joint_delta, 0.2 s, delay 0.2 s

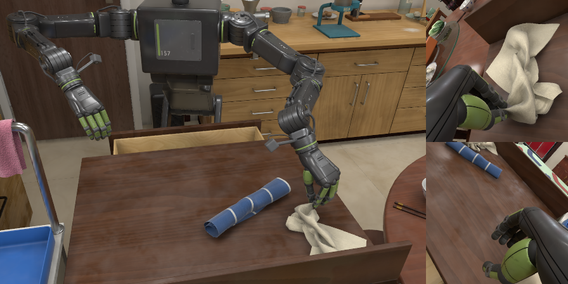R joints 100 61 -103 109 101 -43 0, 480 -173 917, -4 15 -99, 69 71 8, 36, tips 15 21 124, 21 73 126, 4 72 125, -12 73 122, -28 75 109. L joints 71 45 -70 65 39 -74 67, 646 429 835, 3 5 -100, -72 -70 -5, 0, tips 15 -37 126, 21 -50 125, 4 -48 126, -13 -47 122, -28 -49 110. Torso joints 338. Base. Camera 1407 209 1496, -84 -5 -54, -7 100 1

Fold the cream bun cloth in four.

R500500500500500500500499t500499500i500500500m500500500r500500500l500500500 L530526519532517498436500t502483495i499507498m500503498r500500500l500500500 B500500500
